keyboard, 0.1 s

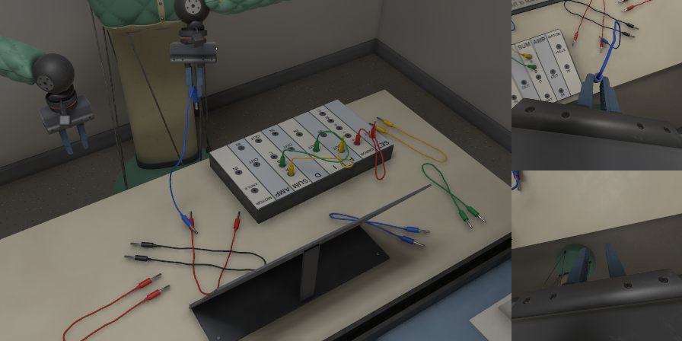R -446 906 1022, 3 100 -5, -85 0 -53, 29. L -154 823 1133, 0 89 -46, -100 0 0, 13. Camera 1938, 0 70 72, 100 0 0

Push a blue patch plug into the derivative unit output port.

L> d24 f10 w8 k2 q3 x13
